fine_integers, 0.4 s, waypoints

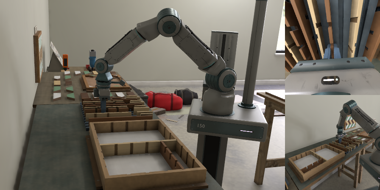R 206 -527 29, 0 -1 -100, 89 46 0, 8. Base. Camera 1538 -55 502, -94 -20 -26, -22 97 5
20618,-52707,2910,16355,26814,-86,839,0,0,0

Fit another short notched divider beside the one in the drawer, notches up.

21606,-51918,9071,15682,27212,-194,38,-1,0,3
